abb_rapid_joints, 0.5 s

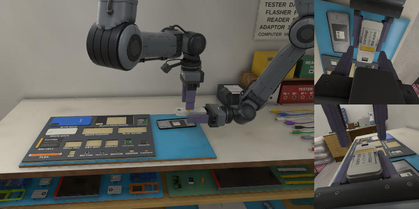R joints -11 14 -34 47 -54 50 140, 166 -7 100, 37 93 1, 93 -37 0, 49. L joints -8 14 -54 105 -38 -88 -19, 169 -2 150, 0 0 -100, -93 37 0, 56. Torso joints 693. Base. Camera -499 472 499, 81 -42 -40, -46 -89 1
T_ROB_R: MoveAbsJ [-11.4,14.0,-34.2,47.4,-54.0,49.6,139.8], vmax, fine, tool0;
T_ROB_R: g_MoveTo 49.2;
T_ROB_L: MoveAbsJ [-8.5,14.4,-53.5,104.9,-38.0,-87.7,-18.9], vmax, fine, tool0;
T_ROB_L: g_MoveTo 56.1;
Set_torso [692.9];
Set_base [0.0,0.0,0.0];

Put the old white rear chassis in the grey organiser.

T_ROB_R: g_MoveTo 35.2;
T_ROB_L: MoveAbsJ [-6.7,15.1,-55.8,102.7,-37.0,-85.5,-17.7], vmax, fine, tool0;
